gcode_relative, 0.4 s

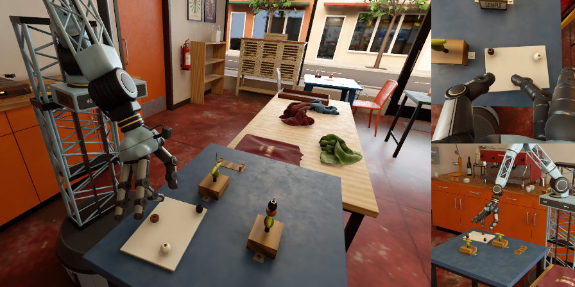R 731 -181 86, 49 8 -87, 17 -99 0, 33, tips 0 -29 176, 30 119 162, 0 27 178, -30 125 157. Camera 1097 -504 472, -49 74 -46, 82 57 6

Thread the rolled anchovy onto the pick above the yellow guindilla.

G91 G1 X-13.5 Y-26.9 Z-7.5 A0.6 B-6.2 C-19.2 S32.4
M100 (index) 0.0 1.4 -1.9
